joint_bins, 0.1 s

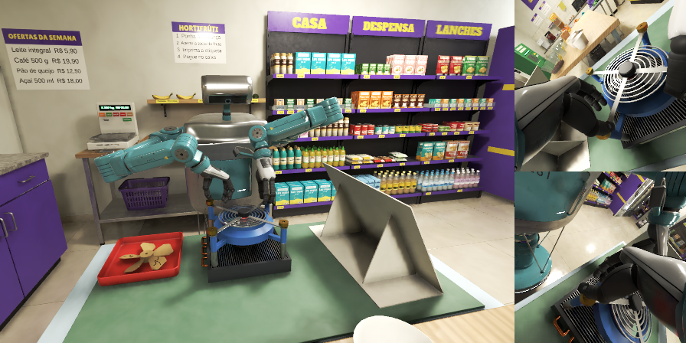R joints 91 38 -69 109 109 -77 -38, 422 -73 946, -2 -1 -100, -30 96 0, 28, tips 37 26 122, 24 69 126, 6 69 125. L joints 129 27 -108 130 69 -83 113, 456 84 950, 0 -1 -100, -99 -15 0, 34, tips 15 -20 125, 24 -70 125, 7 -69 125. Torso joints 212. Base. Camera 1264 -117 1291, -94 20 -28, 21 98 -1

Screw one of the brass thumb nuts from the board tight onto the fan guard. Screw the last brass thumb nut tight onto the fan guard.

127 134 129 133 129 128 128 72 125 128 128 128 128 128 128 128 128 130 131 128 134 128 127 130 97 127 126 127 128 128 128 128 128 128 128 128 128 128
